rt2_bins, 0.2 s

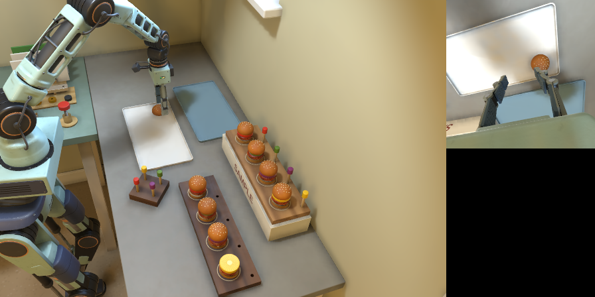R 432 350 88, 0 -1 -100, -21 98 -1, 70. Base. Camera 426 -918 1044, 15 71 -69, 99 -16 4

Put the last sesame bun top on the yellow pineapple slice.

0 121 158 120 128 128 128 125 128 128 128
